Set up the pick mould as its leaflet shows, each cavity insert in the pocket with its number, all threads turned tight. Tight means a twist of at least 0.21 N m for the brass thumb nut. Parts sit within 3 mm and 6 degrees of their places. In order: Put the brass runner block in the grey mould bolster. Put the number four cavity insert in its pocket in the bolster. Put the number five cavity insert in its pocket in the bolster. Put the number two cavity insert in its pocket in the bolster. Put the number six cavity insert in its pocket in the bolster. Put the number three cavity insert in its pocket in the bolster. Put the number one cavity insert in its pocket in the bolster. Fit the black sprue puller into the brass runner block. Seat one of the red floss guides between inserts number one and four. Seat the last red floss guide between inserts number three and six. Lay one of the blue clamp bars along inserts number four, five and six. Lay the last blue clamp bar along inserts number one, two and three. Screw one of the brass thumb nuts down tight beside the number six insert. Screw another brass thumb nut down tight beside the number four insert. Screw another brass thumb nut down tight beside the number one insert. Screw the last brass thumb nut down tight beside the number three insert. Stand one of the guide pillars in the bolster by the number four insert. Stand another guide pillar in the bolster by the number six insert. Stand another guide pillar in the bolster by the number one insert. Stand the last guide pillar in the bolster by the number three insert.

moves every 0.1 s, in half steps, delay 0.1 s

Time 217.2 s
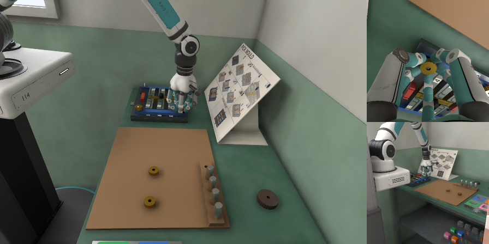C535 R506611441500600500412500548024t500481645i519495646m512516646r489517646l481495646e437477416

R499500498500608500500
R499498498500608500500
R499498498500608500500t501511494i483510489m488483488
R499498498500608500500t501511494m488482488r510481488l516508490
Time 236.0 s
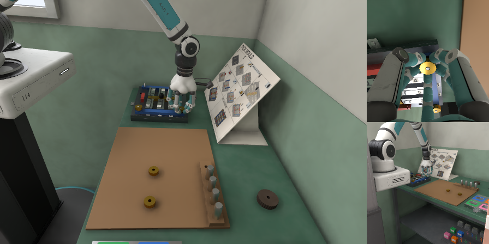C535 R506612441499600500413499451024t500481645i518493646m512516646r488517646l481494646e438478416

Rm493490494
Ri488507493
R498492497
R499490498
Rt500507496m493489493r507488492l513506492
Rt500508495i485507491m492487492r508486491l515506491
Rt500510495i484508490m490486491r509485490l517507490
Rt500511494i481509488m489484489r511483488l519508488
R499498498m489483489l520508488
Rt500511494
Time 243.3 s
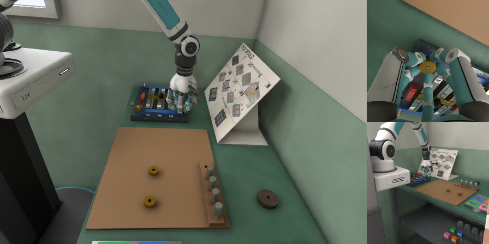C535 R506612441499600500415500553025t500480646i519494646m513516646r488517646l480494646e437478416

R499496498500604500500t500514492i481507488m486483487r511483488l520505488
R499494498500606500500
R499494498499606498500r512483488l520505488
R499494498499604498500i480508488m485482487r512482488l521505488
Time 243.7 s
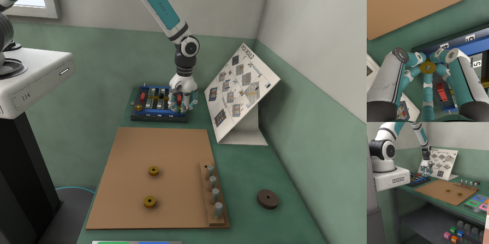C535 R505612441499600500478500598024t500481645i518494645m512516646r488516645l481494645e437477416

R499494498500604500500t500514492
R499494498500606500500
R499494498500606500500
R499494498500604500500i481508488m485483487
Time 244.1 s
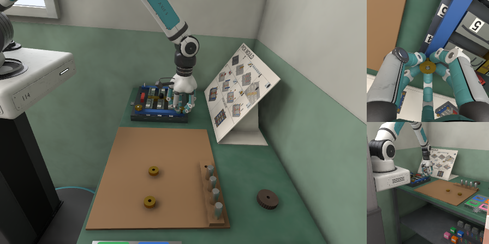C535 R505612441499600500554500584024t500480645i518494646m512516646r488516645l481494645e437477416

R500494497500604500500
R500494497500606500500
R500494497500606500500m486483487r511484488l520504488
R499494498500604500500
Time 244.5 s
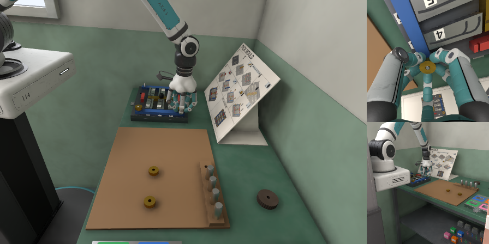C535 R505612441499600500598501521024t500480645i518494646m512516646r488516645l481494645e437477416

R499494498498604501500
R499494498498604501500
R499494498499606498500
R498494497499606498500
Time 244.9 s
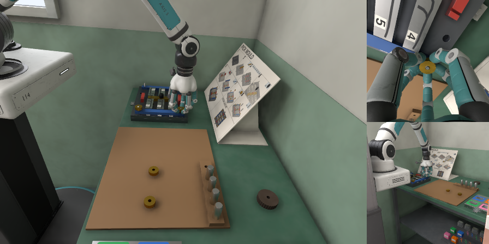C535 R506612441499600500584501446024t500480645i518494645m512516646r488516645l481494645e438478416

R498494497500604500500
R498494497500604500500
R498494497500606500500
R499494498500606500500l521505487
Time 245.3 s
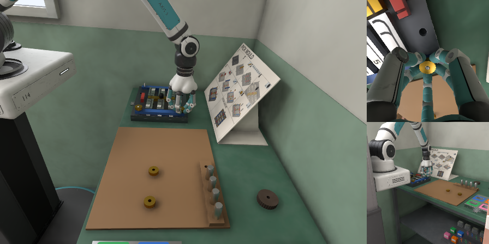C535 R506612441499600500521500402024t500480645i518494645m512516646r488516645l481494646e437477416

R499494498500604500500
R499494498500604500500
R499494498498604501500
R499494498498594501500
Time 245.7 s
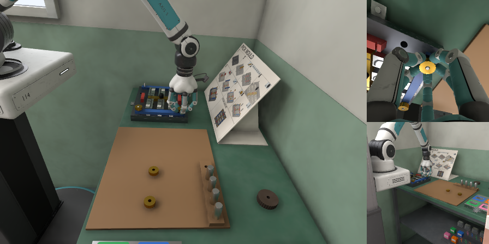C535 R506612441499600500446500416024t500480645i518494645m512516646r488516645l480494646e438478416

R499492498499576498500
R499492498499548498500
R497494500500520500500r513483488l522505487
hold
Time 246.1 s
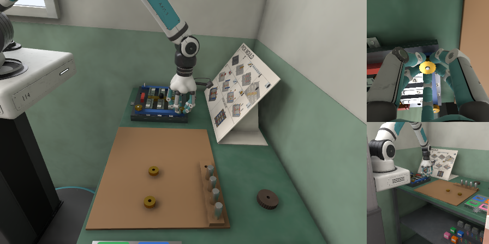C535 R506612441499600500413499450024t500481645i518494645m512516646r488516645l480494645e437478416

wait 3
R497490500
hold
hold
R497498500
hold
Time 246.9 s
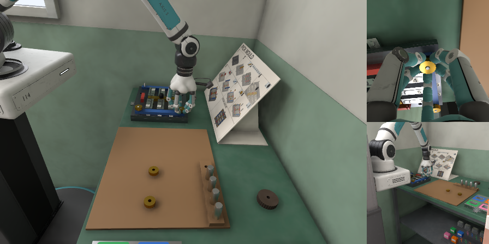C535 R506612441499600500413499451024t500481645i518494645m512516646r488516645l481494645e437478416

hold
hold
R499498498
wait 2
Rt500513493i482506489m485484487r513484488
Rt500512494i484506491m487486489r512486490l519505489
R497494500t500505497i493502496m495494496r505494496l508502496
R497490500500498500500t500499500i500501500m501500500r499500500l500500501
R497490500500494500500i501500500l499500500
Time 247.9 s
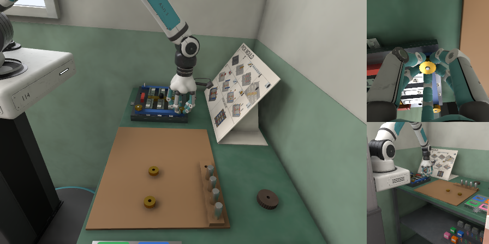C535 R506612441499600500413499451024t500480645i518494646m512517646r488516646l480494646e438478416

R497490500502488499500m500500499r499500500
R497494500502470499500t500499499i500500499m500500499r500500499l500500499
R498496497500448500500t500498499i501499499m501501499r499502499l498499499
R498498497500424500500t500497500i502499500
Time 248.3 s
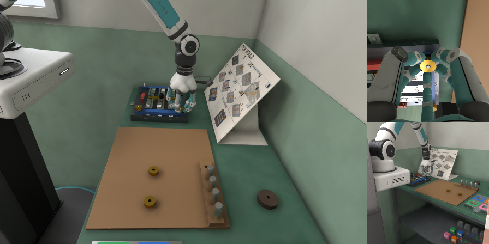C535 R506611441500600500419500441029t500479645i521494646m513518646r486517646l479494646e437477416

R497498500500408500500t500498500i502499499m501501500r499502500l498499500
R497498500500402500500i502499500m501502500
R499498498500400500500t500499501i502499501m501502501r500502501l498499501
R498498497502400499500t500498501i502499501r500502501
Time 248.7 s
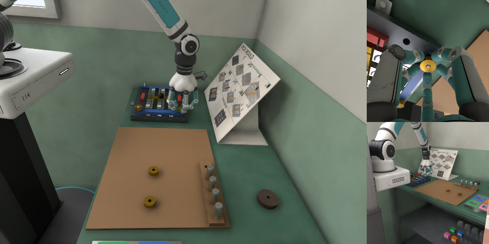C535 R506611441500600500471500404032t500476645i523493645m514519646r485519645l477493645e437477416

R498498497503400500500t500498501i502499501
R498498497501398502500l499500501
R497500500500398500500
R497498500500400500500
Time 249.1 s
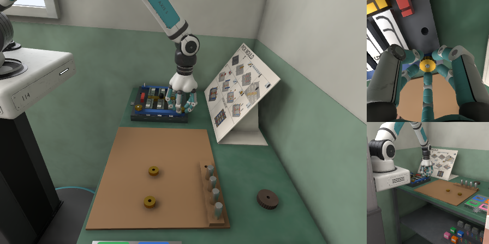C535 R506611441499600500545501411036t500474646i525492646m515521647r485521646l476492646e437477416

R499496498500400500500m500501500
R499496498502398499500
R499498498502398499500
R498498497500400500500
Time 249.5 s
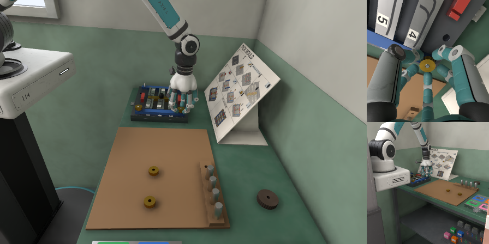C535 R506611441500600500594500466036t500474646i525492646m515521647r485521646l475492647e437477416

R497498500500400500500
R497498500500400500500
R499498498500400500500
R499498498501398502500
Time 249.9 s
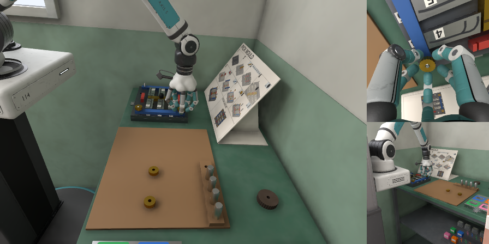C535 R506611441500600500592500540036t500474646i525492646m515522647r485521646l475492647e437477416

R499498498501400502500
R496498498502412499500
R496498498502428499500
R499496498500454500500
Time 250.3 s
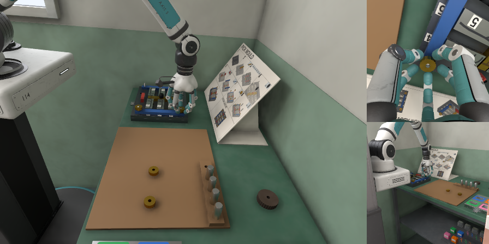C535 R506611441499600500542500591036t500474646i525492646m515522647r485521646l475492647e437477416

R499498498
hold
hold
hold
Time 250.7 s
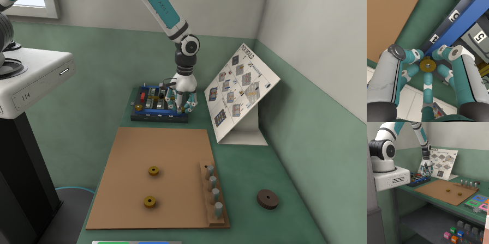C535 R506611441499600500523500597036t500474646i525492646m515522647r485521646l475492647e437477416

hold
R499498498
R499500498
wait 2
R498498497
hold
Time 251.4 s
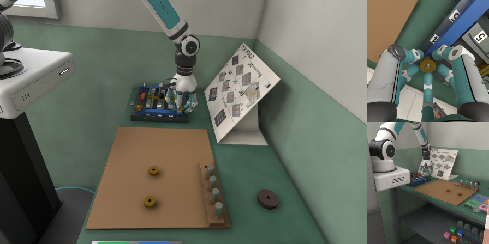C535 R506611441499600500523500597036t500474646i525492646m515522647r485521646l475492647e437477416

R499498498t500502500i498501500m499498500r501498500l503501500
Rt500504500i496501500m497496500r502497500l505502500
R497498500500502500500i495501500r502496500l506502499
R497498500500506500500t500504500i495502500m497496500r502496500
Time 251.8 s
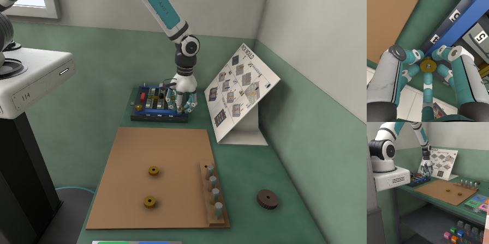C535 R506612441499600500523500597033t500476646i523492647m514520647r486520646l477493647e437477416

R499498498500514500500t500504500i496502500m498496500r502496500l503501500
R499498498502524499500t500505498i492503496m495493496r505494496l509503496
R499498498502540499500t500512494i482506489m489485489r511486490l519506489
R499498498499558498500t500515490i477508484m485481484r513482485l524507484
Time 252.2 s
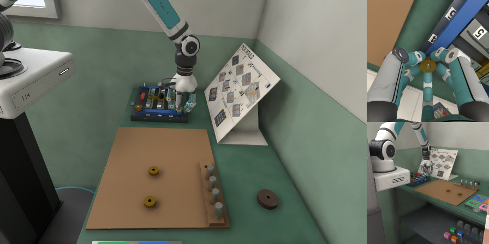C535 R506612441499600500533500594026t500479647i521493647m513517647r488517647l480494647e437477416

R499498498497574500500t500514491i479507486m487483486r511483487l522506486
R499496498500590500500m486483487r511483488
R498496497500602500500t500516491i476508484m485481485r513481486l524507484
R498496497500606500500i475508484l525508484
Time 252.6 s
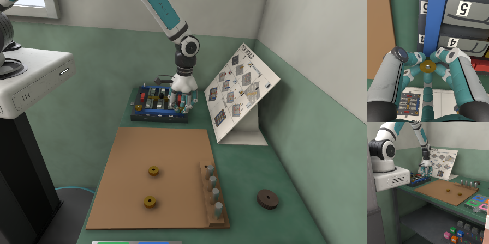C535 R506612441499600500577501564023t500480645i519493646m512515645r489516645l482494646e437478416

R497496500500606500500t500517490m484481484l525508483
R497496500500608500500
R499496498499608498500
R499494498499608498500
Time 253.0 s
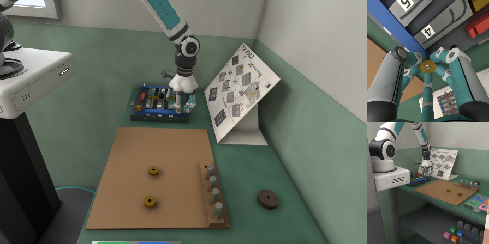C535 R506612441499600500599501489023t500480645i519493646m512516645r489516645l482494646e438478416

R499494498500606500500
R499496498500606500500
R499494498499604498500
R499494498499596498500
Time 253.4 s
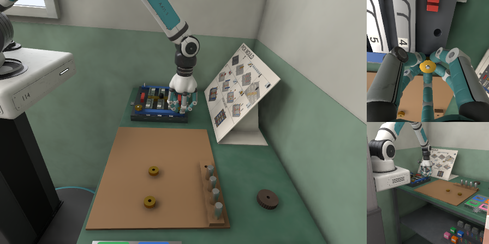C535 R505612441499600500561501421023t500480645i519493646m512515645r489516645l482494646e438478416

R500494500500584500500
R500494500500572500500
R499494498500562500500l526506483
R499494498499552498500
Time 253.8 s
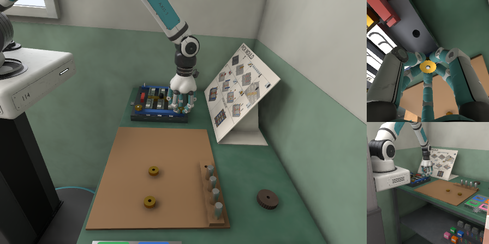C535 R505612441499600500502500400023t500480645i519493646m512515645r489516645l482495646e438478416

R500494497499546498500i476510484m482482485r512480486l526503483
R499494498500542500500i478512484m480484485r510479486l527501483
R499494498500538500500i479514485r509478486l528499483
R499494498500536500500i479515485m478486485r508477486l529498483
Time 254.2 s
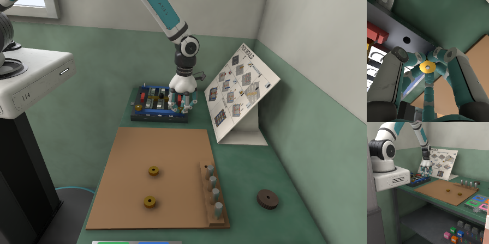C535 R505612441499600500467500406023t500480645i517490645m514513645r491517645l481498646e437478416

R499494498500534500500i480515485l529497483
R499494498500530500500i480516484l529496482
R499494498499526498500i480517485m477487485l529495482
R499494498499520498500r507476486l530494482
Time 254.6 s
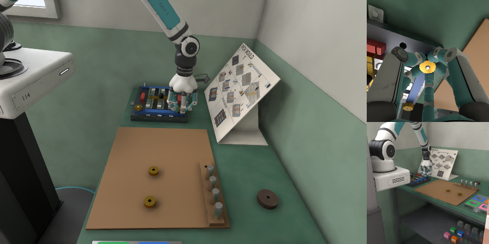C535 R505612441499600500445499416023t500480645i517490645m514513645r491517645l481498646e438478416

R499494498502512499500i481518485m476488485l530493482
R499494498502510499500m475488484r506475485
R499494498500510500500i481519484l530492481
R499494498500510500500
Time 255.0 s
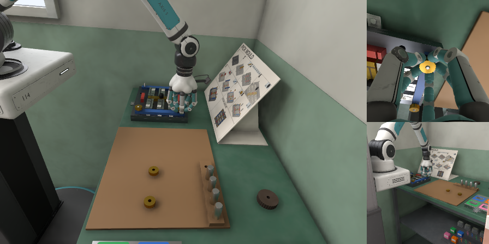C535 R506612441500600500437500422023t500480645i517491645m514513645r491517645l481497646e437477416

R499494498500510500500i482519485m475488484r506475485l531492481
hold
hold
Rt500514492i483516487m478490487r507479487l527495484
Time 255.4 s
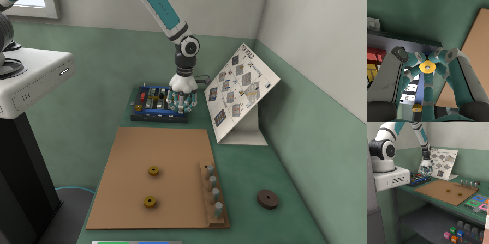C535 R506612441499600500434500425023t500480645i517492645m513514645r490516645l481495646e437478416

Rt500506497i492506496m492494496r503491496l512500495
Rt500499500i500499500m501500500r501500500l500501500
Rr500501500l500499500
Ri501500499m499501499l500498499
Rt500499499i501501499m499501499r499499499l500498499
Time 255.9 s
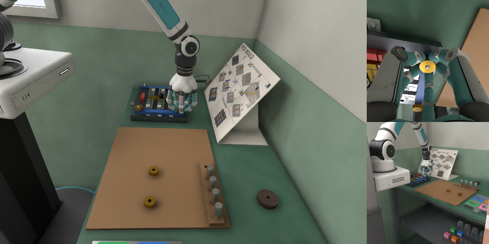C535 R506612441499600500434500425027t500479645i519491646m515515646r489519646l478496647e437477416

Rt500498499i502500499m500502499r498500499l499498499
Rt500497500i503500500m500502500r498501499
Rt500499500i502500500
hold
Rt500499501i502500501m501503501r499501501l498499501
Rt500498501i503500501r498501501
Rt500498502m501503501l498498501
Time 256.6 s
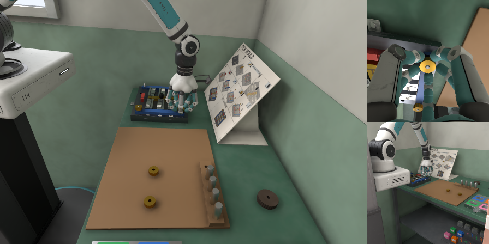C535 R506612441499600500433500426032t500476645i522491645m515518646r487520645l477494646e437477416

Rt500498501i503500501m500503500r498501501
R499494498m500502500l499499500
R499486498
R497472495499496498500
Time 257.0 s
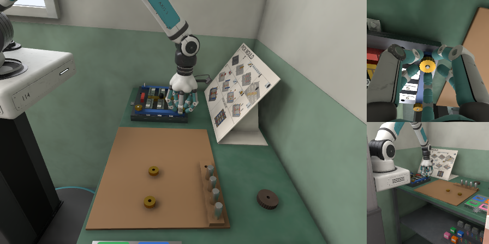C535 R506611441499600500433500426037t500474646i525491646m516521646r485521646l475492647e437477416

R494462487499490498500
R489462466500474500500
R484468443500456500500
R478478417502440499500
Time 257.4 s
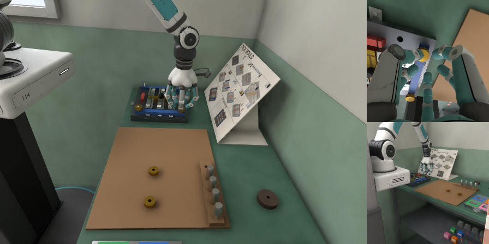C535 R504604436500600500444500417037t500473646i525491646m516521646r485521647l475492647e434473413

R472490398500428500500
R469496387500424500500
R468498385500424500500
R468498385498422501500
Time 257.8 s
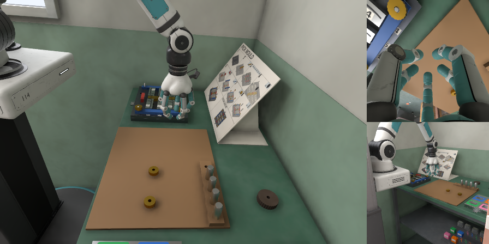C535 R499602414500600501494501400037t500473646i525491646m516521646r485521647l475492647e429467404

R469498387498422501500
R469498387500424500500
R470500384500424500500
R469508387497424500500
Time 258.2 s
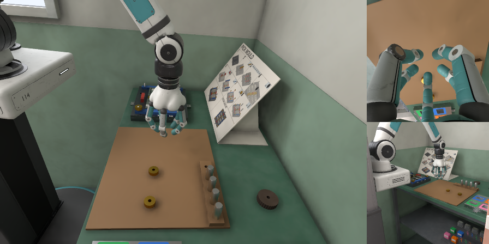C535 R493602389500600501549501413037t500473646i525491646m516521646r485521647l475492647e425464393

R472518395497424500500
R477528411498432501500
R482536432500446500500
R487536458500464500500
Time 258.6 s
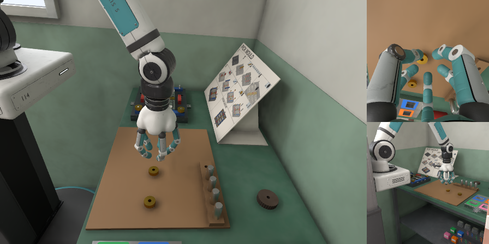C535 R487607368500600501586500449037t500473646i525491646m516521646r485521647l475492647e425464383

R493524480497482500500
R497512495
hold
R498500501
